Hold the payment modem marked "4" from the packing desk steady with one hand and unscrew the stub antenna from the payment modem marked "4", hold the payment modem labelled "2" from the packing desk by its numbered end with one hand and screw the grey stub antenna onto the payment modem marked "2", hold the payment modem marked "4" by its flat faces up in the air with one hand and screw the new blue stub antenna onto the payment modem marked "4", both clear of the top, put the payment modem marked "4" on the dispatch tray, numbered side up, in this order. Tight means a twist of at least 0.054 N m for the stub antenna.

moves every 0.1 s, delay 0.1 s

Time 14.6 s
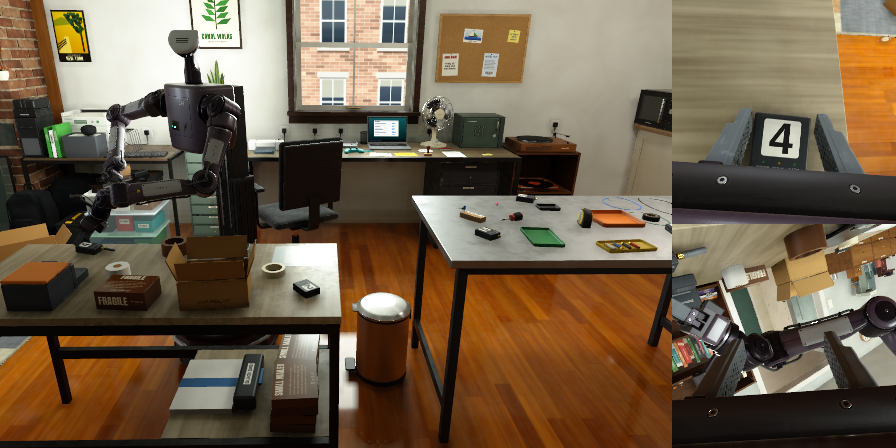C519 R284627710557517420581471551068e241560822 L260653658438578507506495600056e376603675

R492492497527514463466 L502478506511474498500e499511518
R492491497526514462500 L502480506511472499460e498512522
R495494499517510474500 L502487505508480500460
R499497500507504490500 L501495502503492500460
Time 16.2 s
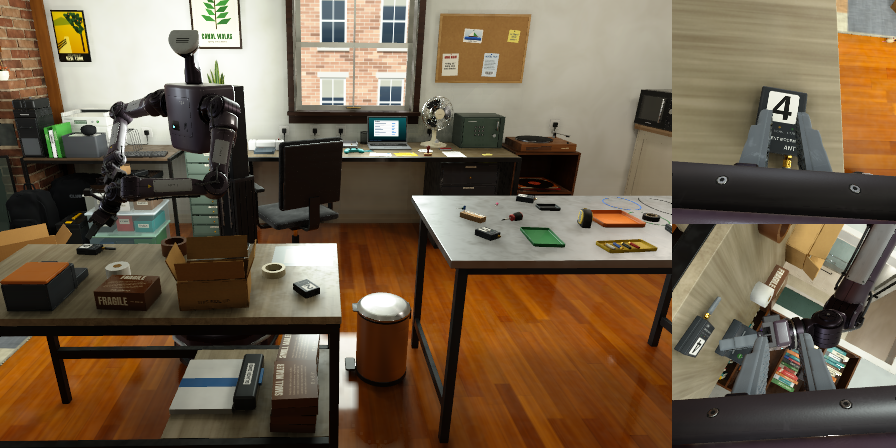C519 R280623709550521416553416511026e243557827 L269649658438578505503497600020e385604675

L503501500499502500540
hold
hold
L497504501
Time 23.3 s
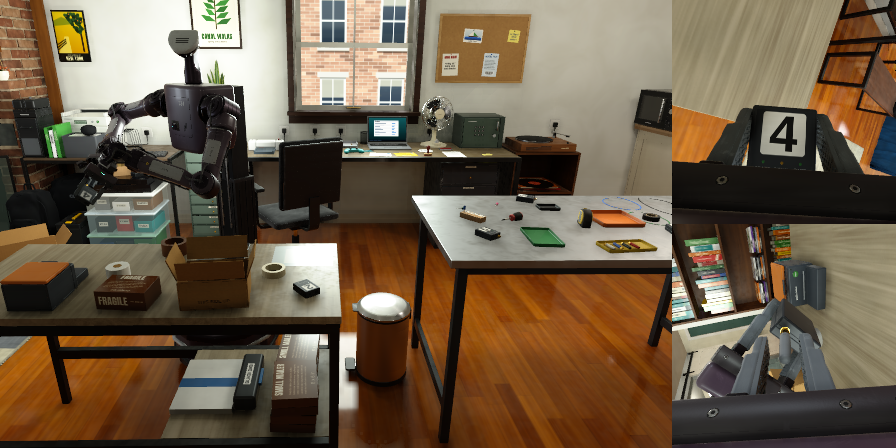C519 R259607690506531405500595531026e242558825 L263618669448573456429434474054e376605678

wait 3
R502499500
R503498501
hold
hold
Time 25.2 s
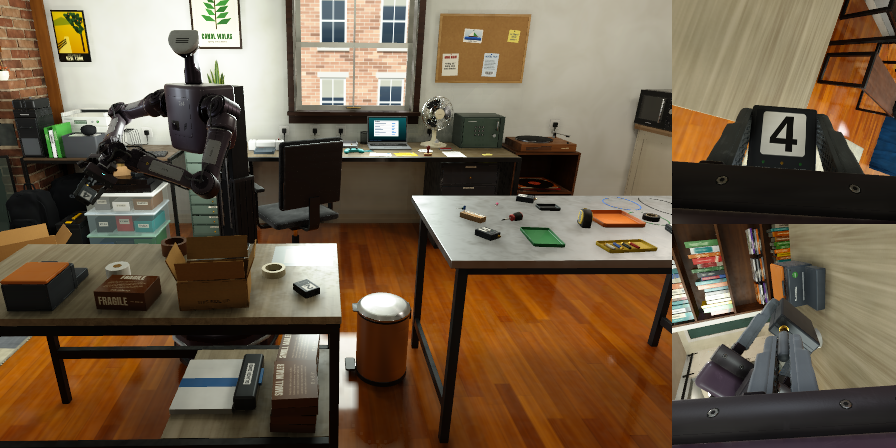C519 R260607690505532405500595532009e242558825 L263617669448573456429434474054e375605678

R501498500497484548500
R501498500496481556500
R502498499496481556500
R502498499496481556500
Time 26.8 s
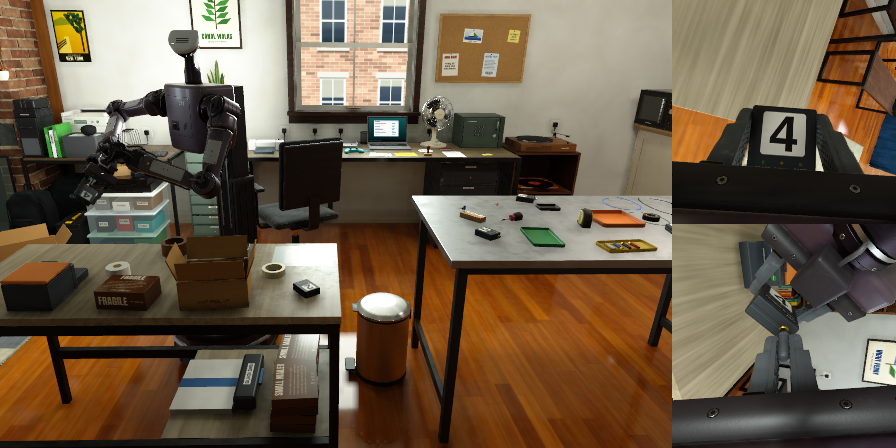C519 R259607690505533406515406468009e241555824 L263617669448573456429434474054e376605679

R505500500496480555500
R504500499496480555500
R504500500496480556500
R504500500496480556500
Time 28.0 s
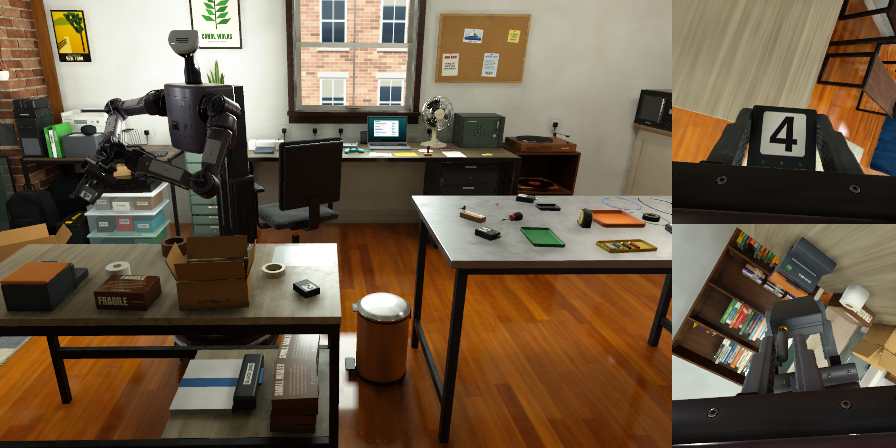C519 R260607690505532405577559524017e240553823 L263618669448573455429434474054e376605678

hold
hold
R501499500501507477500
R501499500503515455500e499499499
R501499500504518447500
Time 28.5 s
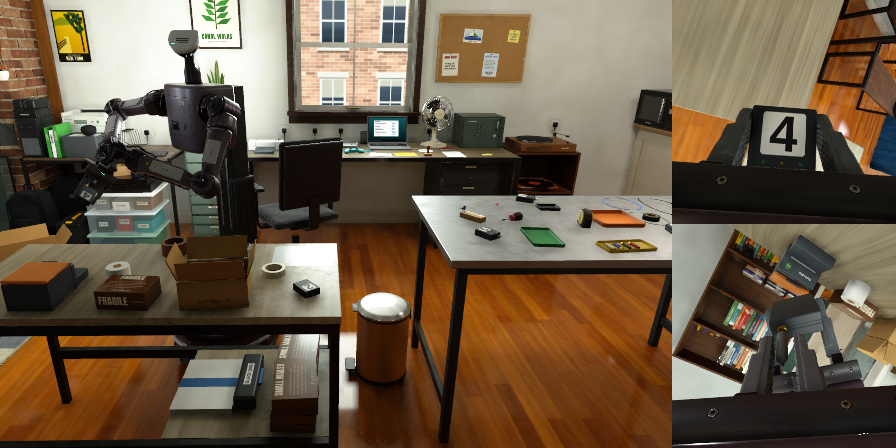C519 R260607690506531405586547521017e240553823 L263618669448573456429434474054e376605678

R501499500503518446500
R502500501503518445500
R501499501504518446500
R501499500504518446500
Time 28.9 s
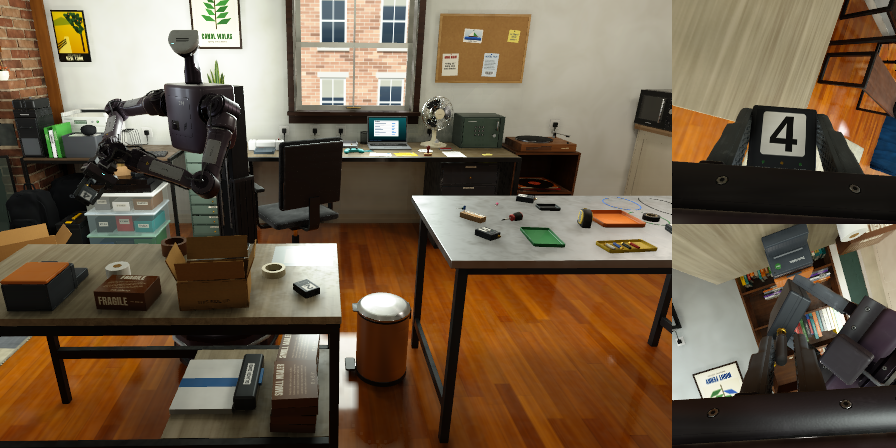C519 R260607690506531405594467495017e241554823 L263618669448573456429434474054e376605678

R502500500504519446500
R502499500503518446500
R502499500503518446500e499500498
R501499500504518446500
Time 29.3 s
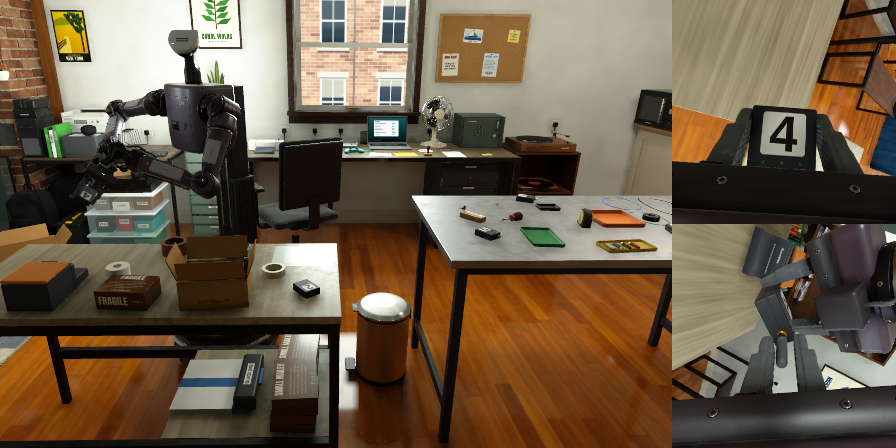C519 R260607690506532405536411472017e241555824 L263618669448573456429434474054e376605678

R501499500504518446500
R501500501504519445500
R501499500503519445500
R502499500503518446500
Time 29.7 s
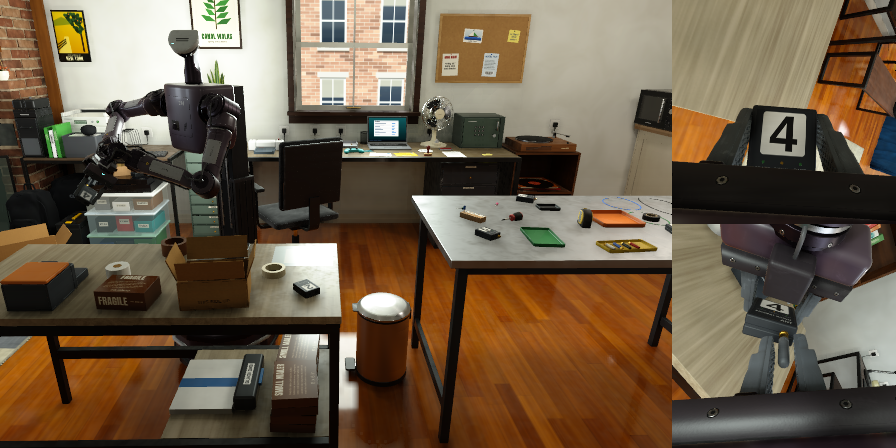C519 R260607690505532405451418470017e241555824 L263618669448573456429434474054e376605678

R502499500504518446500
R501499500504518446500
R501500500503518446500
R502500500503518446500
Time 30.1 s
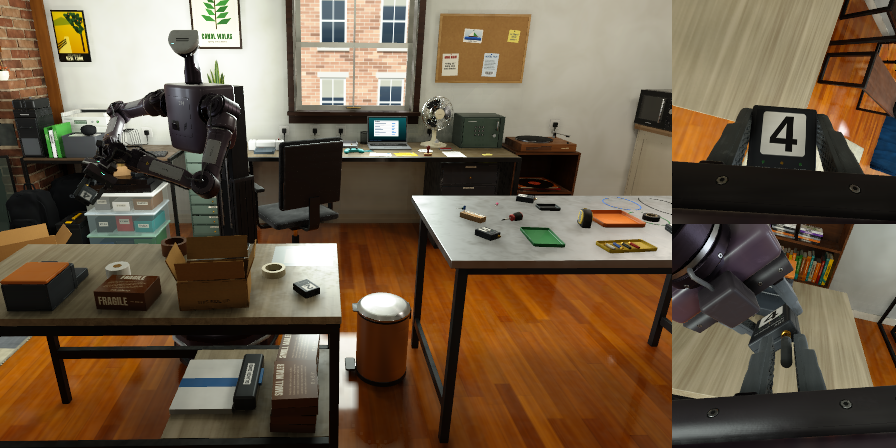C519 R260607690505532405402484489017e242556825 L263618669448573456429434474054e376605678

R502499500503518446500e499500498
R502499501504518446500
R501498500504518446500
R501499500503518445500
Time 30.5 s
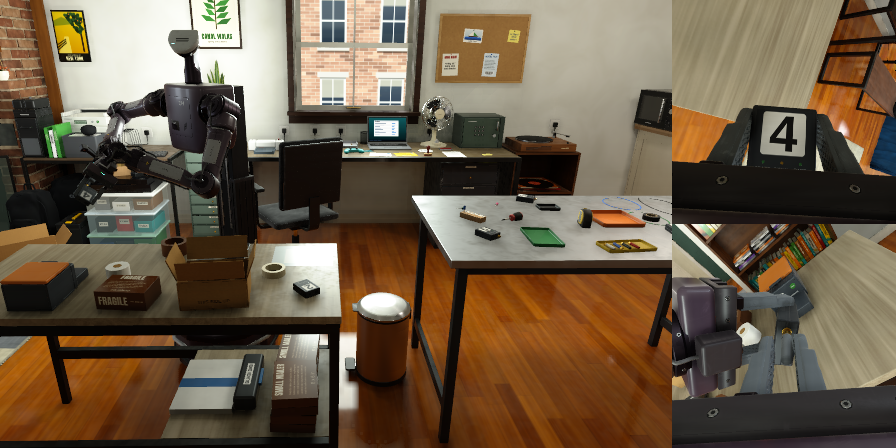C519 R260607690505532405422561516017e242557825 L263618669448573456429434474054e376605678

R501500500503517449483
R502499500502510469500
R502499500
R502499500500501499500
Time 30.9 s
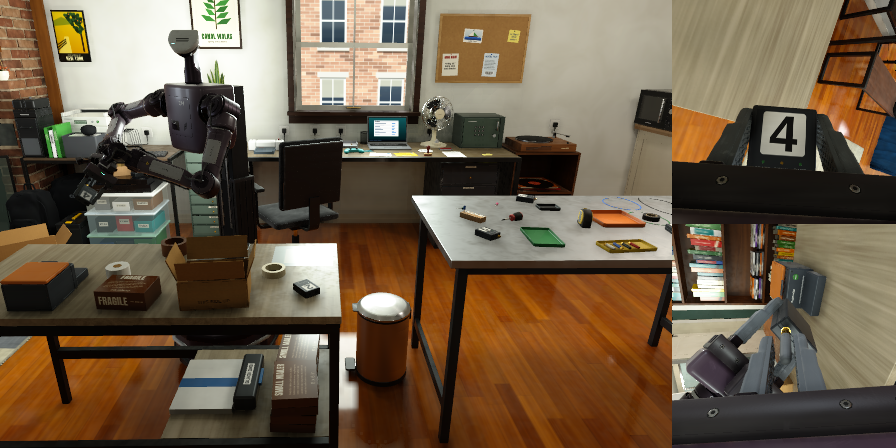C519 R260607690506532405481593530017e242558825 L263618669448573456429434474054e376605678

hold
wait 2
R501499500
hold
hold
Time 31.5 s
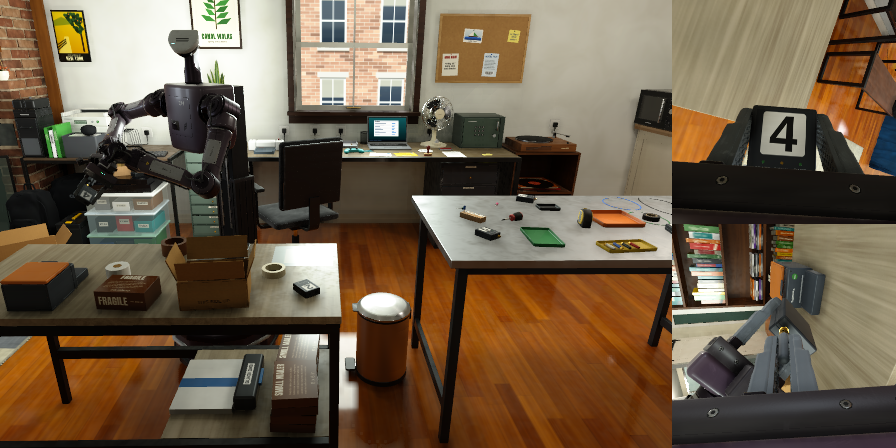C519 R260607690505532405484594531008e243558825 L263617669448573456429434474054e376605678

R502498500498492524500
R502498500496484547500
R502498500496481555500
R501498500496481556500
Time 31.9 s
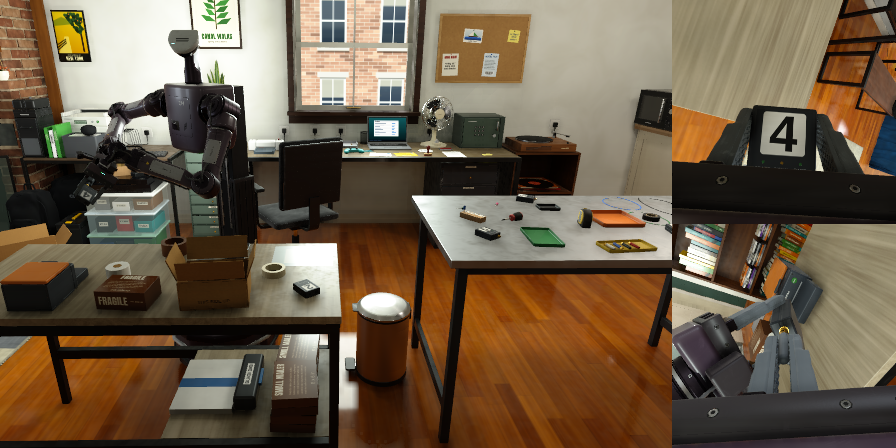C519 R260607690506532406441577523008e242557825 L263617669448573456429434474054e376605678

R502498499495481556500e497497496
R502498499495481556500
R502497499495481556500
R503497500495481555500
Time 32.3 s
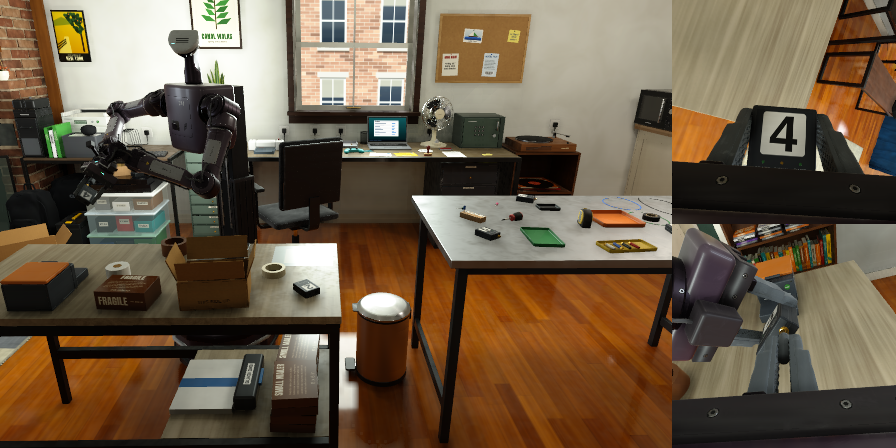C519 R259607690505533406400505496008e242556825 L263617669448573456430434474054e376605678

R503498500495481556500
R503498500496480556500
R503498500496480555500
R504498499496480555500
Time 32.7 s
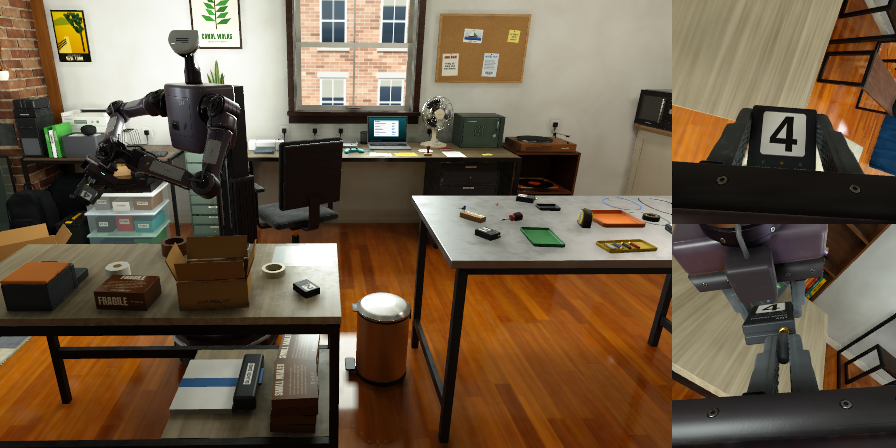C519 R259607690505533406435429472009e242556825 L263617669448573456429434474054e376605678

R504498499496481556500
R504499500496481556500e497496497
R504499500496480555500
R504499499496480555500
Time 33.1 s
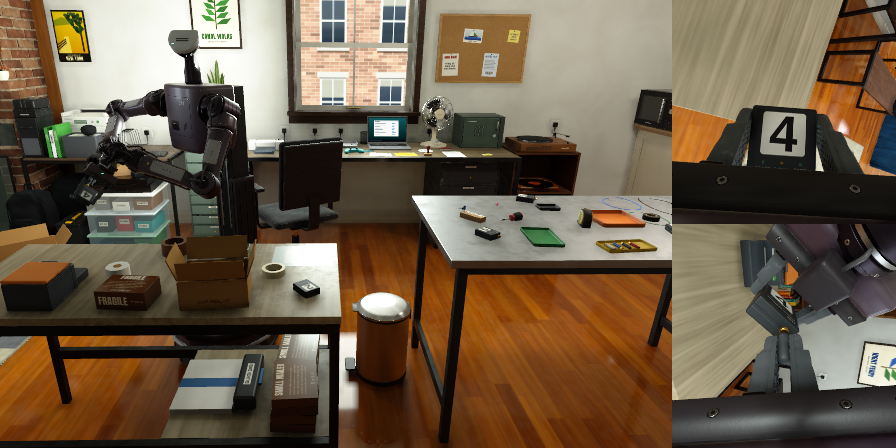C519 R259607690504533406519407469009e241554824 L263618669448573456429434474054e376605679

R504499500496480556500
R503499500496480556500
R503499500495480556500
R503499500495480555500
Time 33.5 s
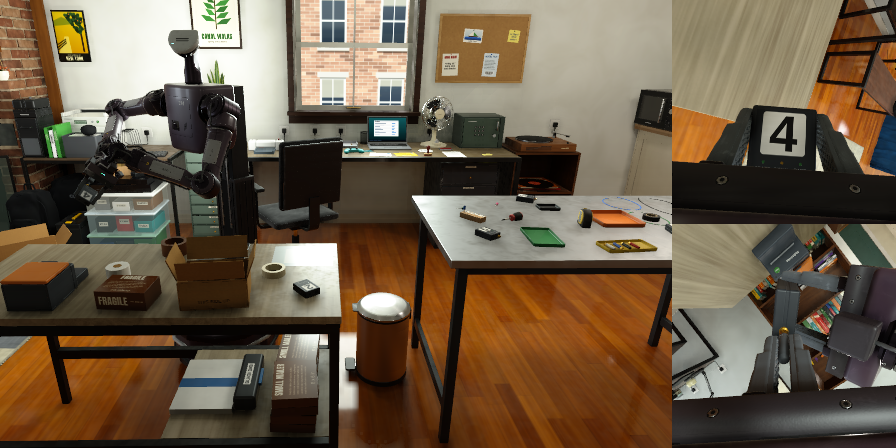C519 R259607690505533406589455489009e241554823 L263618669448573456429434474054e376605678

R503499500496481556500
R503499500496481556500
R503499500496481556500e497496495
R502499500496482552510
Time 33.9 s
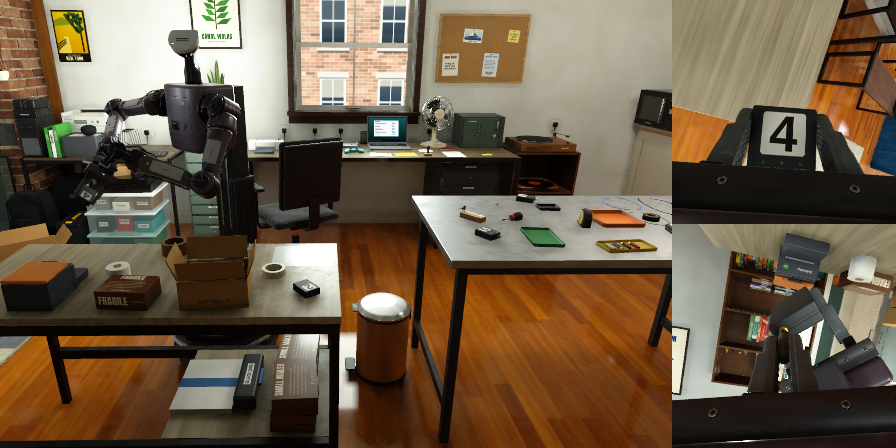C519 R260607690505532405595527514009e240553823 L263618669448573456429434474054e376605678

R502499500498488532508
R502500500499495511500
R502499500
hold
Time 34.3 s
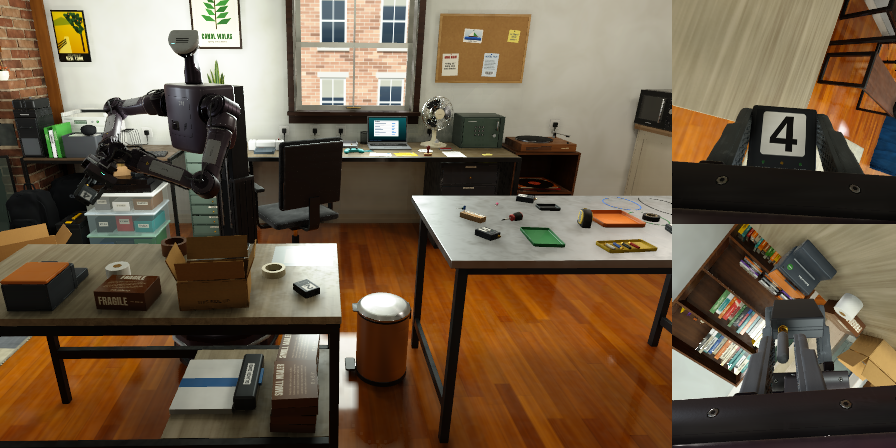C519 R260607690506532405567569527017e240552822 L263618669448573456429434474054e376605678

hold
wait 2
R501499500502508478500
R501499500503515456500
R502500500503517449500
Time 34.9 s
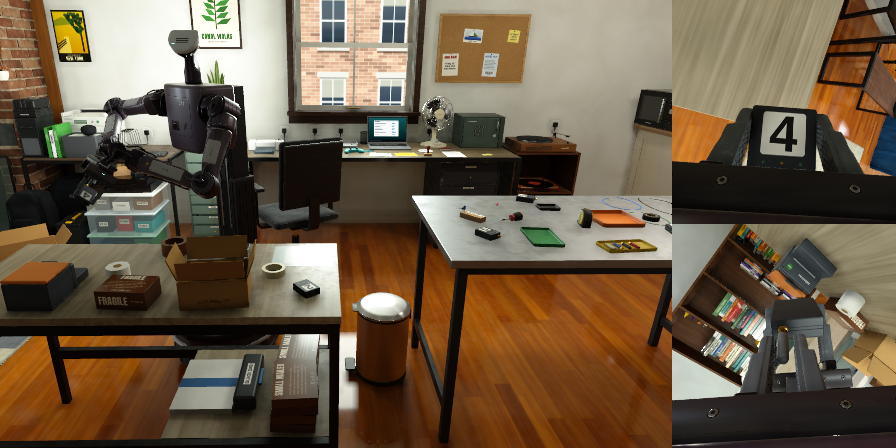C519 R260607690506532405577559524017e240552822 L263618669448573456429434474054e376605678

R501500501503518448500
R501499501503518448500
R502499500503517448500
R502499500503517448500
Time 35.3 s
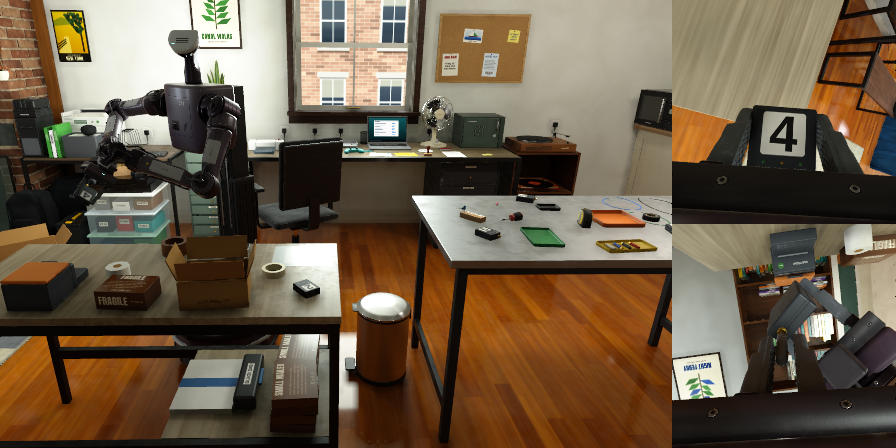C519 R260607690505531405599485501017e240553823 L263618669448573456429434474054e376605678

R501499500504517448500
R501499500504517448500
R501499500503518448500e499500498
R502500500503518448500
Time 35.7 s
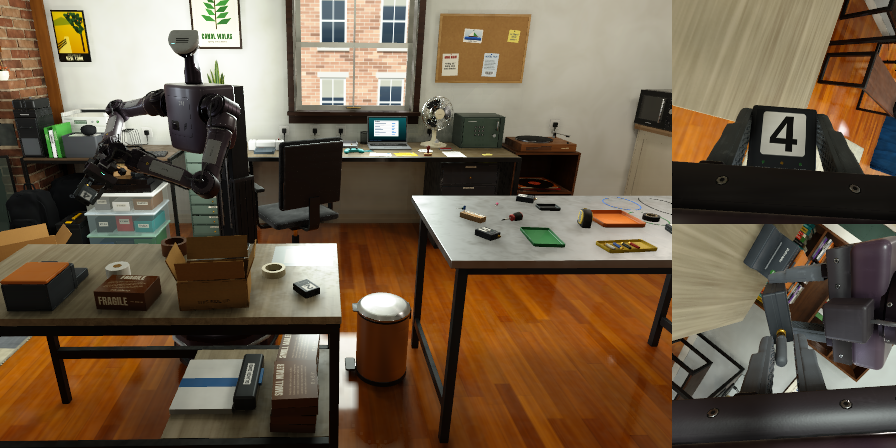C519 R260607690506532405556420477017e241555824 L263618669448573456429434474054e376605678

R502499500503517449500
R502500501504517449500
R501499500504517448500
R501499500503517448500
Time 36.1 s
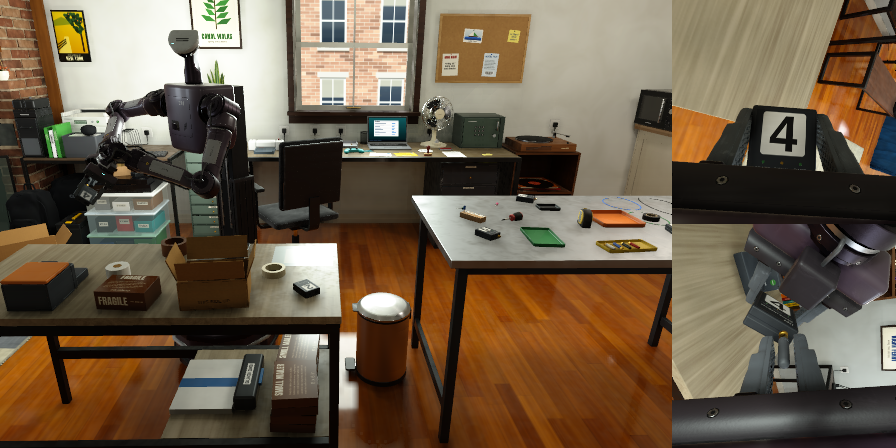C519 R260607690505531405487406468017e241555824 L263618669448573456429434474054e376605678

R501499500503518448500
R502500500504518448500
R502499500503517448500
R502499500503517448500e499500499
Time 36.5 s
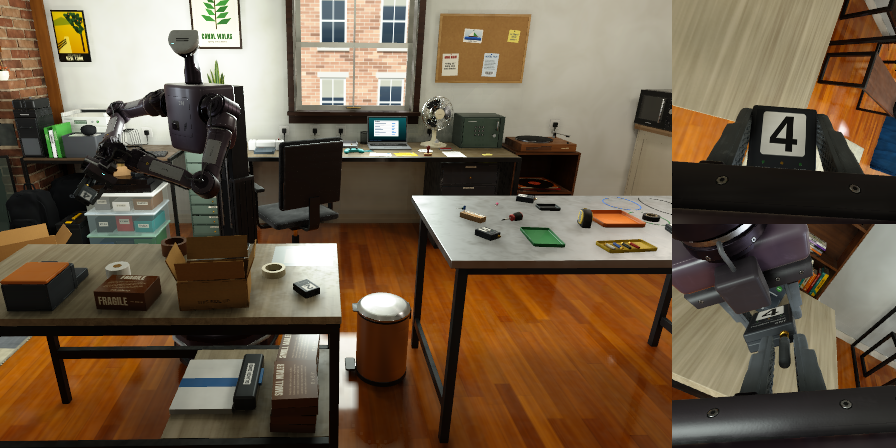C519 R260607690505532405417448478017e242556825 L263618669448573456429434474054e376605678

R501499501503517448500
R501499500503517448500
R502499500504517448500
R502499500504517448500
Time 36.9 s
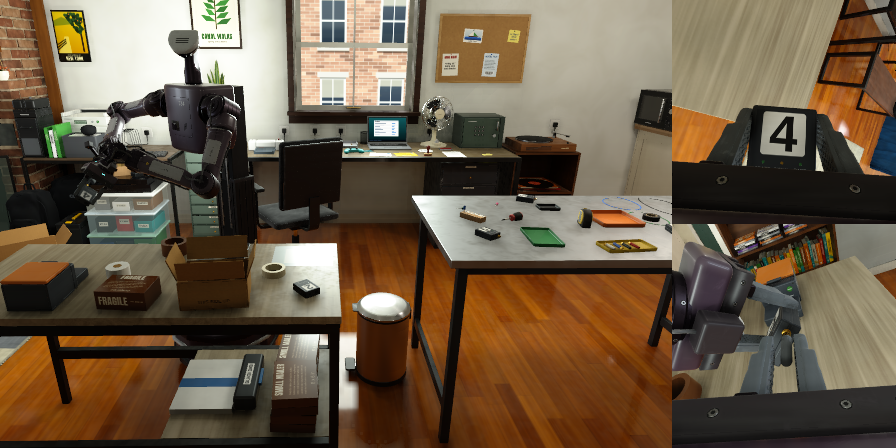C519 R260607690505531405406534506017e242557825 L263618669448573456429434474054e376605678

R501499500503518448500
R501500501503518448500
R502499501503516452500
R502499500502510470500
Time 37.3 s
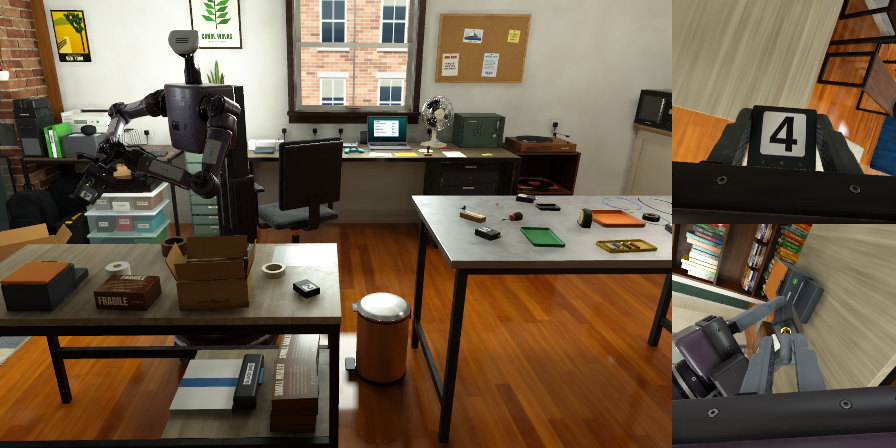C519 R260607690505532405453584526017e242558825 L263618669448573456429434474054e376605678

hold
hold
R501499500500500500483
hold
hold
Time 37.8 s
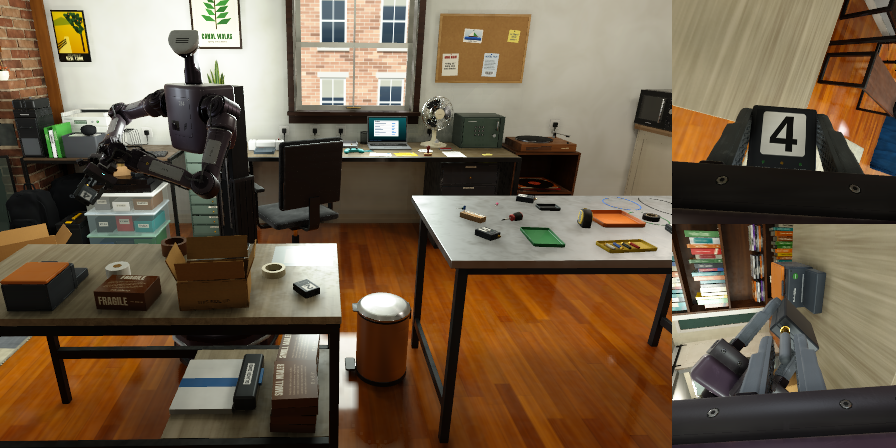C519 R260607690505532405490594531017e243558826 L263618669448573456429434474054e376605678

hold
hold
hold
hold
hold
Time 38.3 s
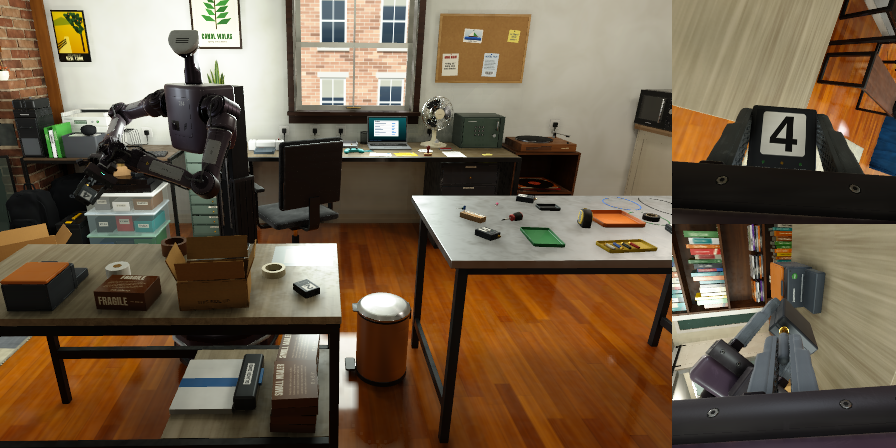C519 R260607690505532405490594532009e243558826 L263617669448573456429434474054e376605678

R502499500498492524500
R502499500496484548500e497496497
R502498500496481555500
R501498500496481555500
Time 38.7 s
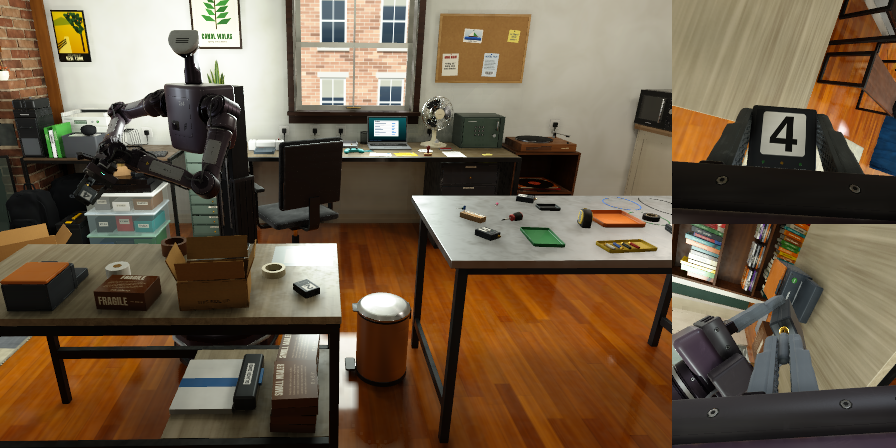C519 R260607690505532405445580524009e242557825 L263617669448573456429434474054e376605678

R502498500496481556500
R502498500496481556500
R502498499495481556500
R503498499495481556500
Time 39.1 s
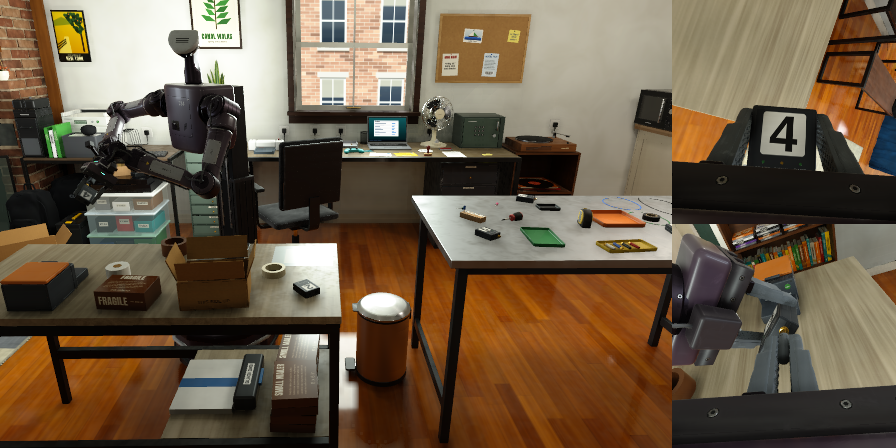C519 R259607690505533406402520502009e242556825 L263617669448573456430434474054e376605678

R503498499496480556500
R503498499496480555500
R503498500495480555500
R504498500495480556500e498498496
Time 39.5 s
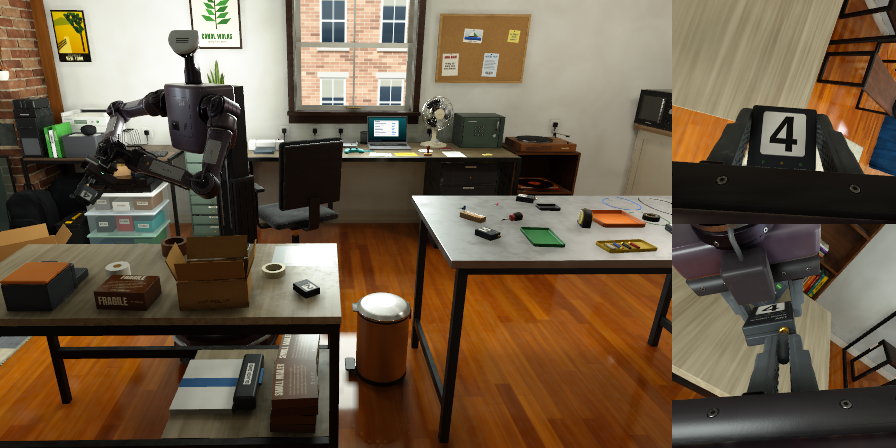C519 R259607690505533406431433473009e242556825 L263617669448573456429434474054e376605678

R504498500496481556500e497496495
R504498499496481556500
R504499499496480555500
R504499500496480555500
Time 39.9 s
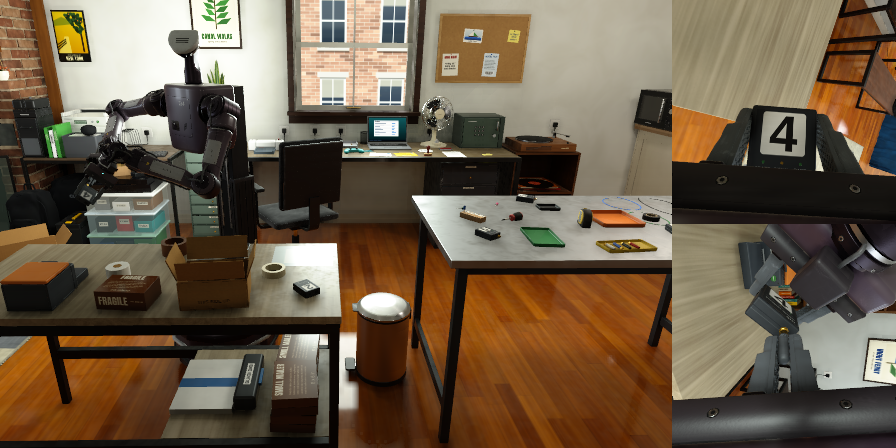C519 R259607690505532406514406468009e241554824 L263617669448573456429434474054e376605678

R503499500496480556500
R503499500496480556500
R504499500496481555500
R503499500495481556500
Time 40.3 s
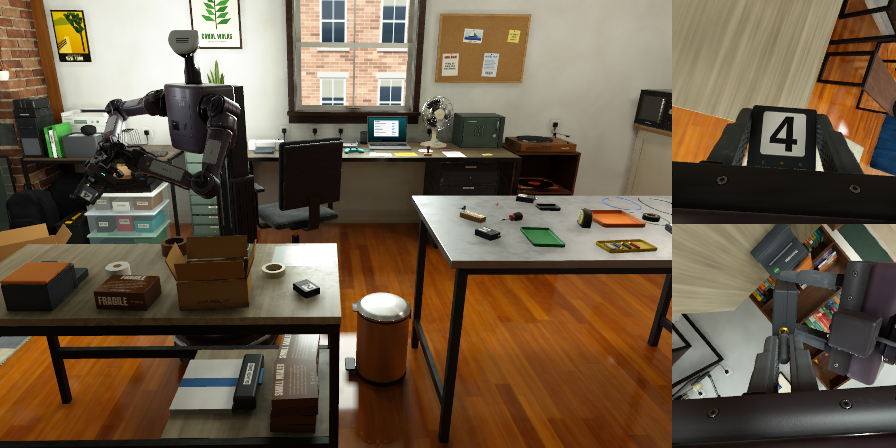C519 R259607690505533406586451487009e241554824 L263618669448573456429434474054e376605678

R503499500495480556500
R503499500496480555500e498498495
R503500500496481556500
R502499500496482552510
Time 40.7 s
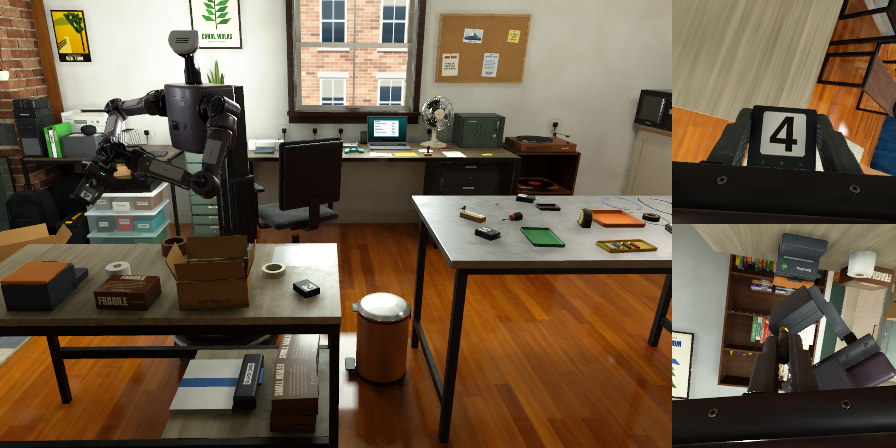C519 R260607690505532405597522513009e240553823 L263618669448573455429434474054e376605678

R502499500498488532508
R502499500499496511500
hold
hold
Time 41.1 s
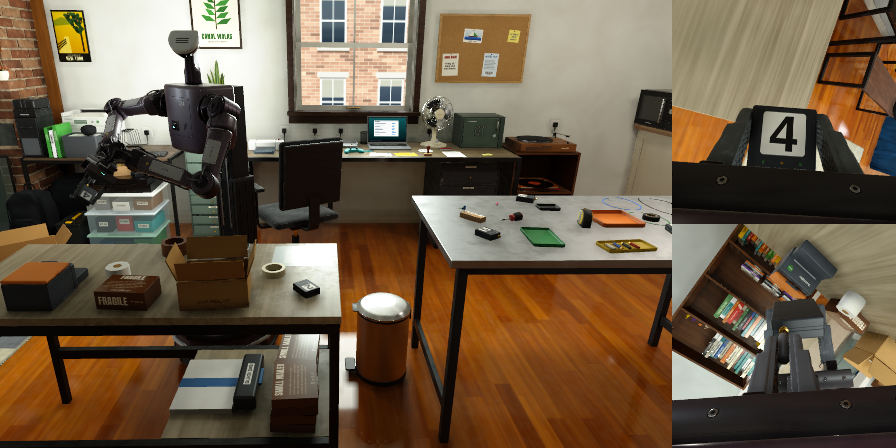C519 R260607690505532405571566526011e240553823 L263618669448573455429434474054e376605678

hold
hold
hold
R501499500501507477500
R501499500503515454500
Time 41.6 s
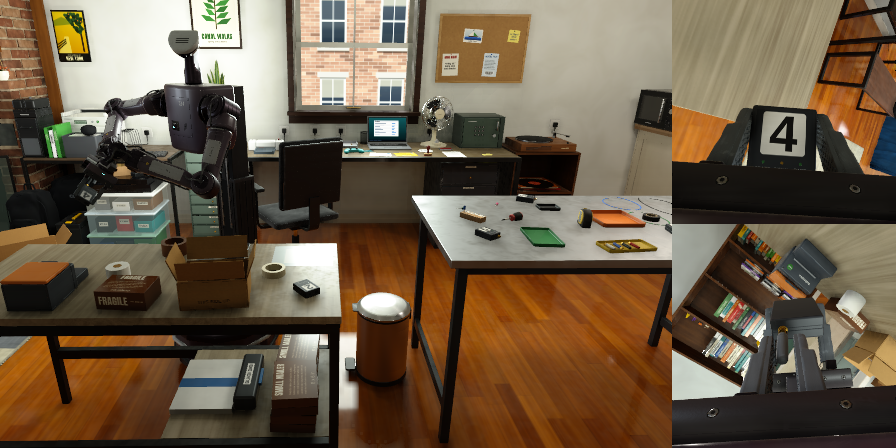C519 R260607690505532405574562525017e240553823 L263618669448573456429434474054e375605678

R501500500504518445500
R502499500504519445500e499500498
R502499500504519445500
R501499500503519445500
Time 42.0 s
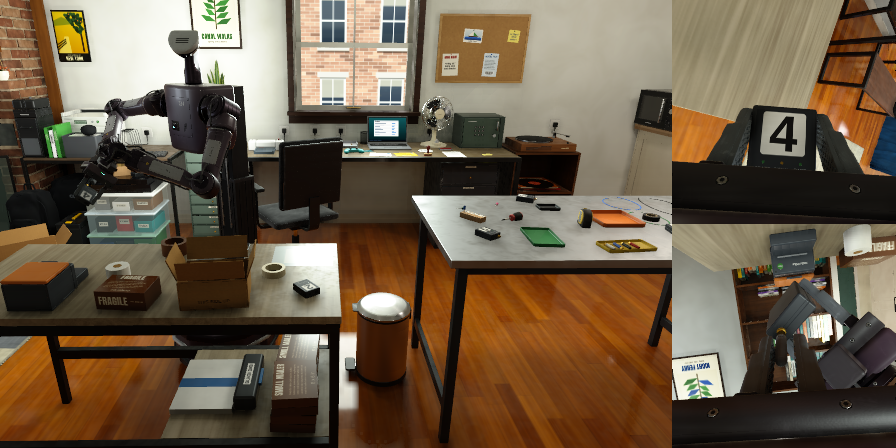C519 R260607690505532405599485501017e240553823 L263618669448573456429434474054e375605678

R501500501503519445500
R501499501504518445500
R502499500504518445500
R501499500503519445500
